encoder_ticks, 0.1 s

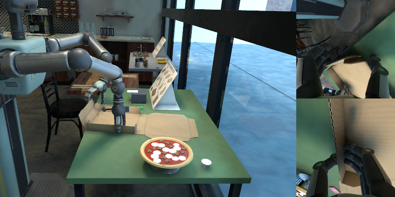R joints 100 9 -121 80 -75 8 73, 582 -119 820, 5 -23 -97, 7 97 -22, 0, tips 0 -14 143, 23 3 143, 0 1 143, -23 0 143. L joints 107 50 -123 113 -55 33 10, 396 168 866, -37 -42 -83, 70 47 -54, 105, tips 0 76 145, 23 -48 146, 0 -48 146, -23 -47 147. Torso joints 675. Base. Camera 656 -1282 1459, 6 93 -36, 100 -5 4
3190,2150,676,2955,1199,2137,2877,0,0,-14,143,23,3,143,0,1,143,-23,0,143,3262,2616,649,3334,1423,2429,2167,105,0,76,145,23,-48,146,0,-48,146,-23,-47,147,675,0,0,2048

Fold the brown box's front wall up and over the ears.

3186,2150,672,2955,1203,2135,2873,0,0,7,133,23,-13,135,0,-9,138,-23,-9,138,3273,2592,650,3337,1413,2410,2156,106,0,76,144,23,-48,146,0,-48,147,-23,-46,147,675,0,0,2048
